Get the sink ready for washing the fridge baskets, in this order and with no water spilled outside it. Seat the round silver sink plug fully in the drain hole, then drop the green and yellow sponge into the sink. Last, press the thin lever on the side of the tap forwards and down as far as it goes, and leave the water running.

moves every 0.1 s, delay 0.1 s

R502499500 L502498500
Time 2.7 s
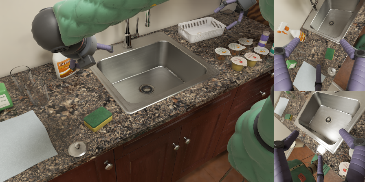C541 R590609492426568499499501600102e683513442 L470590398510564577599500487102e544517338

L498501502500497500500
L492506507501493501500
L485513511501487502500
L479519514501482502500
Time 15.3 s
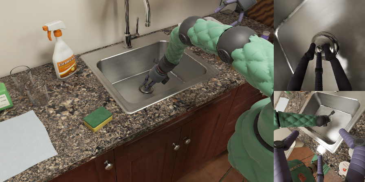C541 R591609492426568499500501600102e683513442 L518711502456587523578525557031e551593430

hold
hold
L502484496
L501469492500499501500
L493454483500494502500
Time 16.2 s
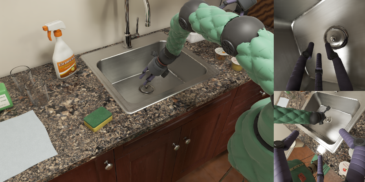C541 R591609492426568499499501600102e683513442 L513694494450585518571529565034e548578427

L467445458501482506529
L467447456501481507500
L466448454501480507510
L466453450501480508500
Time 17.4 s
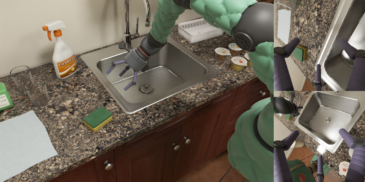C541 R590609492426568499499501600102e683513442 L481658446432570479510537593102e537549402

L476493428496478507500
L478494427496478508500
L480494429496478508500
L483493437496480508500
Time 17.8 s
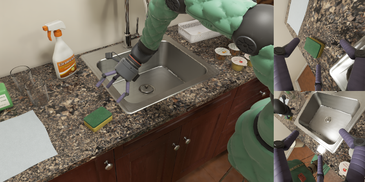C541 R590609492426568499499501600102e683513442 L473656423434564461485540591102e532549395

L487494449497484507500
L492495466498490505500
hold
hold
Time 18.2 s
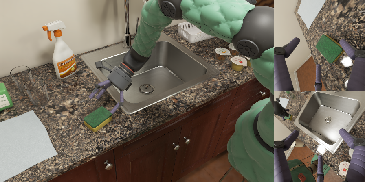C541 R590609492427568499499501600102e683513442 L468655408437559449468540586102e528550390

hold
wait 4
L502498500
hold
hold
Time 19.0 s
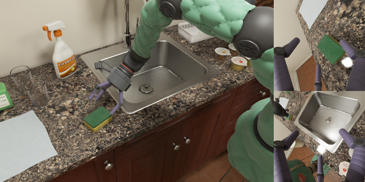C541 R590609492427568499499501600102e683513442 L468654407437558448467540585102e528550389

hold
hold
L497507496500499500500
L492516492
L489525488
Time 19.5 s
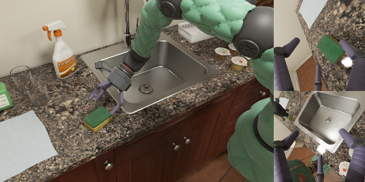C541 R590609492427568499500501600102e683513442 L468655407437558448466540585102e528550389

L487528486500500500485
L489526488
L491521489
L495513493
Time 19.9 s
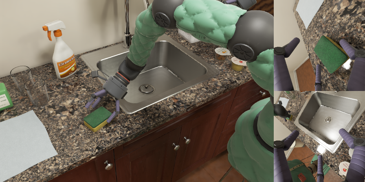C541 R590609492427568499500501600102e683513442 L464663404438558447466541585102e524557389

L497506496500500500500
hold
L500499500500500500460
L501498500500500500460
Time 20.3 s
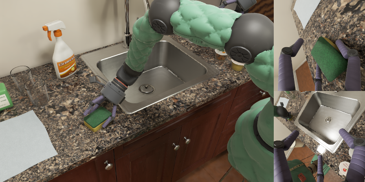C541 R590609492427568499500501600102e683513442 L462667402438558447466541585087e523560389

L501498499500500500466
hold
L501498499500500500494
hold
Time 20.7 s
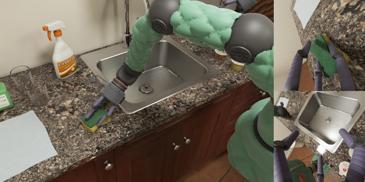C541 R590609492427568499499501600102e683513442 L462667402438558447466541585049e523560389

hold
L501499500500500500490
L501499500500500500490
L501499499500500500506
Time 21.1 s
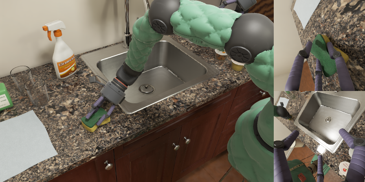C541 R590609492427568499500501600102e683513442 L462667402438558447466541585040e523560389

hold
hold
hold
hold
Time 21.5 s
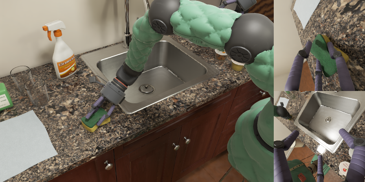C541 R590609492427568499499501600102e683513442 L462667402438558447466541585047e523560389

hold
L504488505500501500500
L509478511500503500500
L517468524500504500500
L525466535501506500500
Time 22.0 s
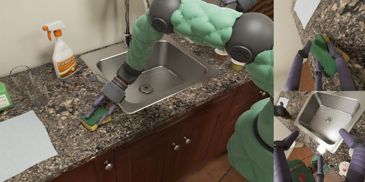C541 R590609492427568499500501600102e683513442 L463665403438558448467541585048e523558389

L532473547501506499500
L536484555501506499500
L539493559500506499500
L540498560500506499500
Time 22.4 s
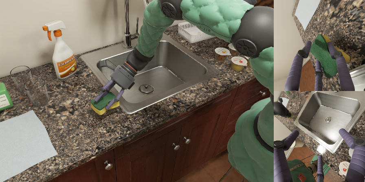C541 R590609492427568499500501600102e683513442 L472656416435559453473540587048e530551394

L540499560500507500500
L541501560501507500500
L540505559501507499500
L539513558501507499500
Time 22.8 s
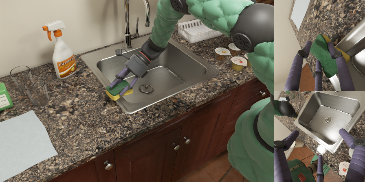C541 R590609492427568499500501600102e683513442 L484656435432559457479540589048e538553405

L535526553501507499500
L530538547501507499500
L524550539501507499500
L519558531501508499500e510552531
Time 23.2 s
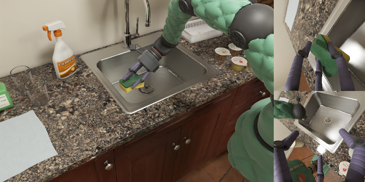C541 R590609492427568499500501600102e683513442 L496663453430560463486540591048e545561417

L515562525501507499500
L512561521501507499500
L509551516501506500500
L506538511501504500539
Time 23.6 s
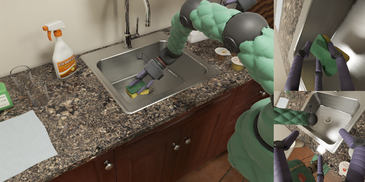C541 R590609492427568499500501600102e683513442 L502682462428561468493540591048e549577425

L503523506501503500500
hold
hold
hold
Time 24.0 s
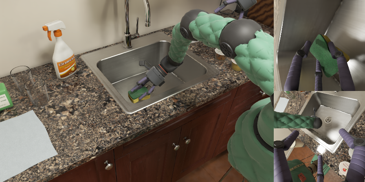C541 R591609492426568499500501600102e683513442 L503692465427561471496540592057e551586428

hold
hold
hold
hold
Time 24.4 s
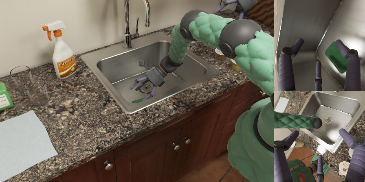C541 R591609492426568499500501600102e683513442 L503692465427561471497539592087e550586428

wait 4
L500499498
hold
hold
R491502505500502502496 L501487498500501500503
R480506513501503503490 L503473498500502500508
R465513523501506506500 L504455497500504501500
R454517531502508508483 L505443496500505501513
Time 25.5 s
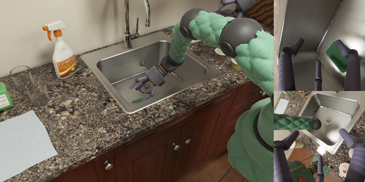C541 R588609494426567500501501600102e681514443 L504690465426561472498539592087e550583427

R447520535502509509500 L506434493499505501500
R444520538503510510494 L507431489499505501503
R443521539503510510500 L507432479499507501500
R443521540503511510493 L506435470499508501500
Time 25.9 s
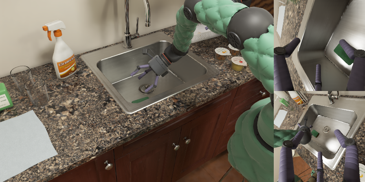C541 R573616505421560508509499600079e671523453 L505671464424561476503540592102e551566423

R443521540503511510500 L504443457499510501500
R443521540503511510493 L503451449500511502500
R442521540503511511500 L502459441500512502500
R442521540503511511493 L502464437499512502500
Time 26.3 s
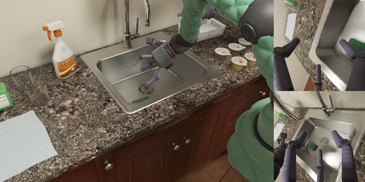C541 R555623518416551518520498598066e658536462 L506653453421559484512540591102e551546410

R443522540503511511500 L501467437499511501500
R443521540503511510493 L502471440499510501500
R443521540503511510500 L502476451499508501500
R443520540503511510493 L502482462499506501500e499481468
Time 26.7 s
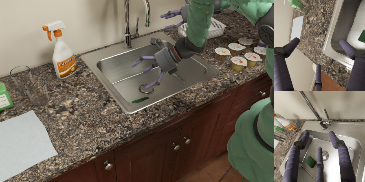C541 R537630532414542528531499595053e644553467 L506642434419558495523540589102e549532391

R445520539503510510500 L501488477
R447519537503510510500
R452516531
R458513525502505505500e461563499
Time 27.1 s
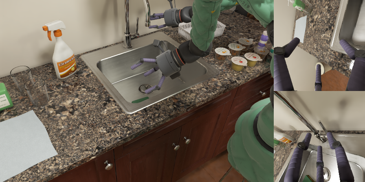C541 R519637545413532538540500592046e629574470 L506638424418558499528541587102e549526382

R464510520e465556500
R470508515e470551498
R478506511
hold
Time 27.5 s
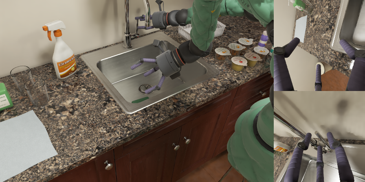C541 R506642552414528542543500590046e618591470 L506638424418558499528541587102e549526382

hold
hold
hold
R502498498
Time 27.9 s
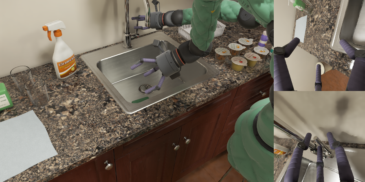C541 R503643554414528542544500590046e614597470 L506638424418558499528541587102e549526382

hold
hold
hold
hold
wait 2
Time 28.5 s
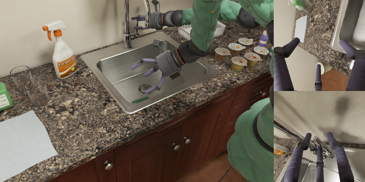C541 R503643555414528543544500590046e614597470 L506638424418558499528541587102e549526382

L502498500
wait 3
R504498497500500500485
R505498496500500501470
R505497496
R505498496
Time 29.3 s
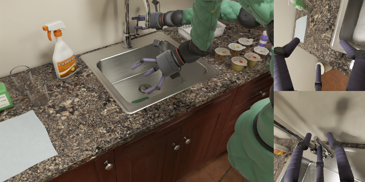C541 R503643554414527543544500590045e614597470 L506638424418558499528541587102e549526382

hold
hold
R503497499500501500500
R503497498501501500500 L502498499
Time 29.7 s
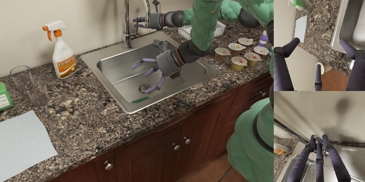C541 R503643554414527542544501590020e615596470 L506638424418558499528541587102e549526382

R505497495505500500493
R508498491510498501504
R511499486515497501500e508512489
R514501482519496500500e511510488
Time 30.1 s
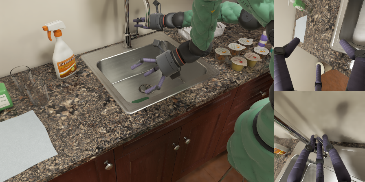C541 R504643553413524543544497590020e616597468 L506638424418558499528541587102e549526382

R515503480521496500500e511510489
R515505480522496499500e510513489
R514506482522497499500e509513490
R513507484521498499500e508511492
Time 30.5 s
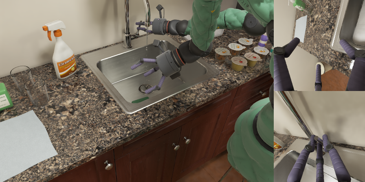C541 R507644547411513544541478589020e619601464 L506638424418558499528541587102e549526382

R511507486519499499500e504510496
R510507489517499499500e503509499
R509506491515500498500e502508499
R508505492513500498500e501507500
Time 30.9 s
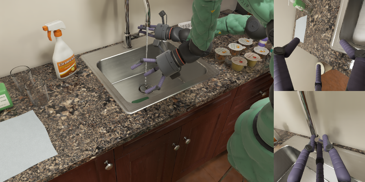C541 R510647543410505544539461584020e621604462 L506638424418558499528541587102e549526382

hold
hold
hold
R506502495503502499500
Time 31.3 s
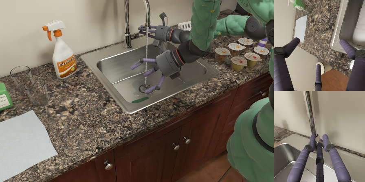C541 R510648543410502543538455581021e622604462 L506638424418558499528541587102e549526382

hold
hold
hold
hold
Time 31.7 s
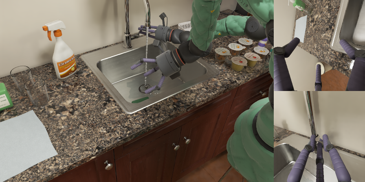C541 R510648543410501544538454580021e622605462 L506638424418558499528541587102e549526382

hold
R504500497501501499530
R503498497500500500500e498499504
Re499498503
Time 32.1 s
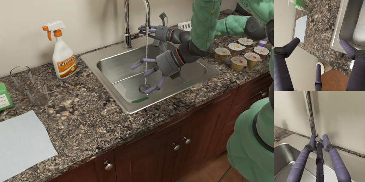C541 R510648543410501543538454580021e622605462 L506638424418558499528541587102e549526382

R505498497500501500534
R513496493498501499500
R521494491496500497532e514473504
R533491488493499495500e524455507
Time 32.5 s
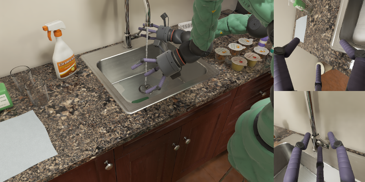C541 R512647541410502544538455581060e622603463 L507638424418557499528541587102e549526382

R542488485491498493511e531444508
R550483485489498492500e536438508 L502498500
R556478487488498491516
R559474490487497490500
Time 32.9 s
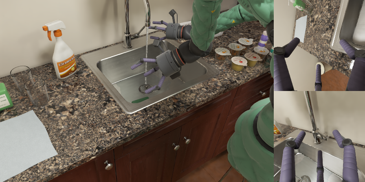C541 R525644537410513542534460585078e631587464 L506638424418558499528541587102e549526382

R561471491486497490515
R561471492486497490500
R559472493486497491507
R551475494488498492500
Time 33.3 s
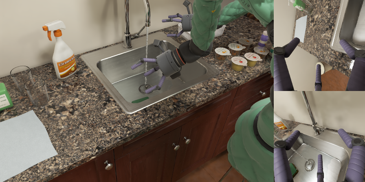C541 R543636534411527537529470591100e645566465 L507638424418557499528541587102e549526382

R540480495491498493500
R527487497494499495500
hold
hold
